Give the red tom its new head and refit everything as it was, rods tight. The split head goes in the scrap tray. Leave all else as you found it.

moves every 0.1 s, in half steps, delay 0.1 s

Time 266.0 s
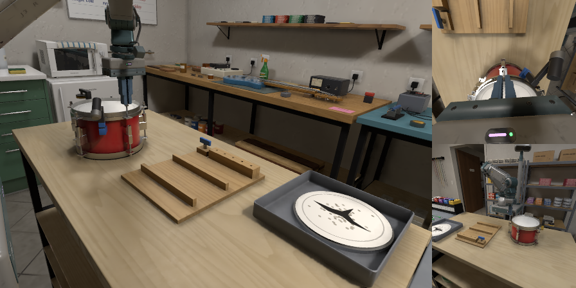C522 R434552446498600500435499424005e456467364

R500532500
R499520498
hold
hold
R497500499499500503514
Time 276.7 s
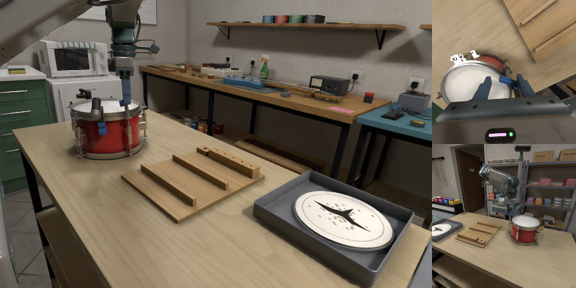C522 R433550448500600500528500404056e461475366

R465502519498482501500
R476500524498482501500
R489500532500480500500
R505502533500480500500
R520500528500482500500
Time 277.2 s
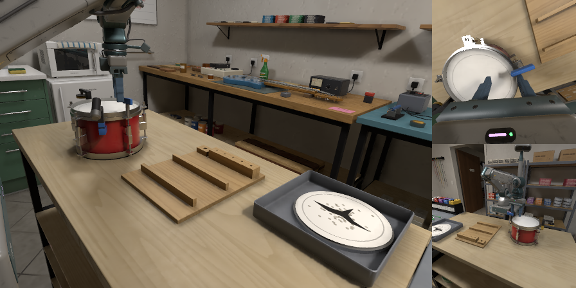C522 R426551455500600499544499410056e459478373

R529500515502482499500
R535500499502482499500
R533500486500482500500
R527500476500480500500e523506474
R516500468500480500500
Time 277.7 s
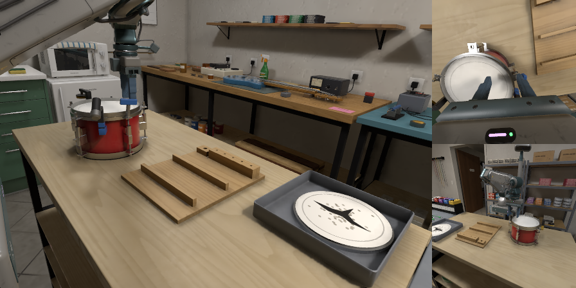C522 R434551456500600500559500419056e461481374

R504500461500482500500
R486498460500482500500
R469500466500480500500
R463500478500484500500
R469500490498488501500
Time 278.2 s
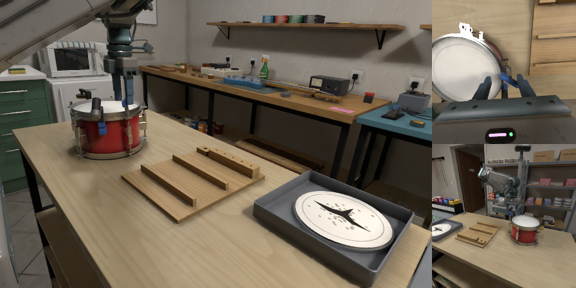C522 R431551447500600500573500431056e464480366

R496502497
R534506497
R547506496500500500500e519514484
R527504496
R506502499
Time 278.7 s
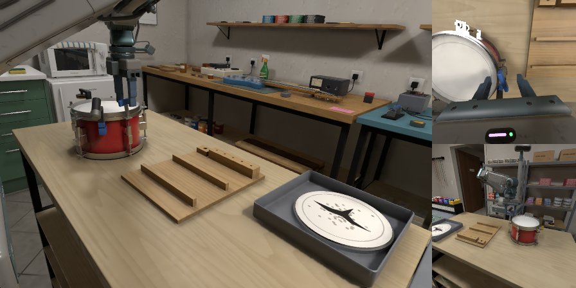C522 R435552445500600500575500434056e466481365

hold
hold
R500498500500500500460
R500498500500500500460
R500500500500500500460
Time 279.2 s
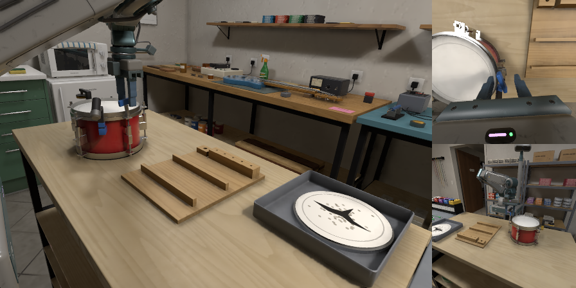C522 R435552446500600500575500434029e467481364

R500500500500500500484
hold
hold
R502500499500518500500
R502500499500552500500
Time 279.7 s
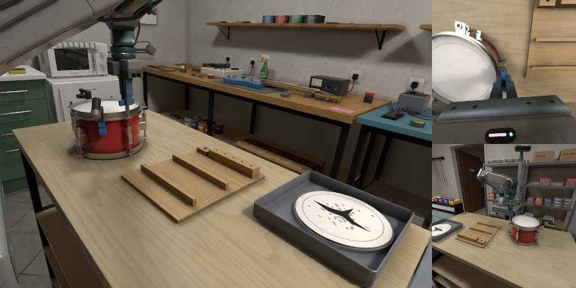C522 R435552446500600500574500433008e467481364

R500500500500582500500
R500500500499604498500e477468498
R502500499499614498500
R502500499500618500500
R502500499499620498500e467462500
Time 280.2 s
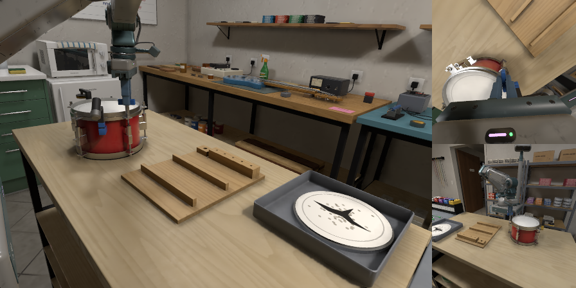C522 R435552446499600500497500400008e461474364

R502500499499618498500
R502500499499610498500
R502498499499598498500
R502498499499570498500e478482504
R500498500499536498500
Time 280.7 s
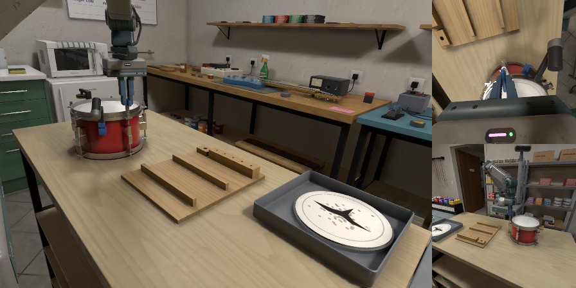C522 R435552446499600500416500446010e452464364

hold
hold
hold
hold
R500498500500476500500
R500496500500452500500
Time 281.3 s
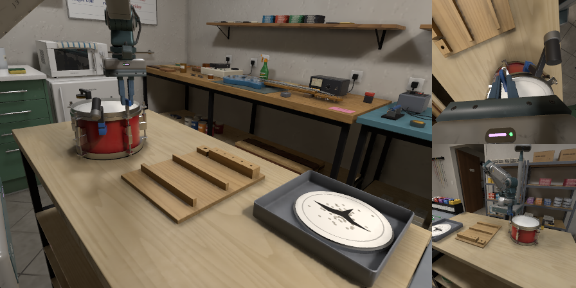C522 R435552446500600500413500450011e452464364

R500480500500466500500
R500462504
R487452524500508500500
R470456549500516500500
R454472577500522500500e467520566
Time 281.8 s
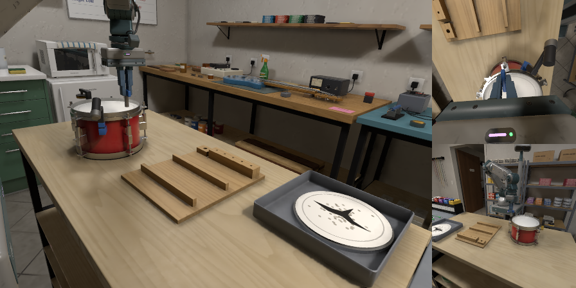C522 R433544449499600500423499436008e451464364

R444488593500526500500e461538587
R441500601500528500500e449546595
R439500601502528499500e440548593
R439500600502528499500e431554592
R440500599502528499500e421562590
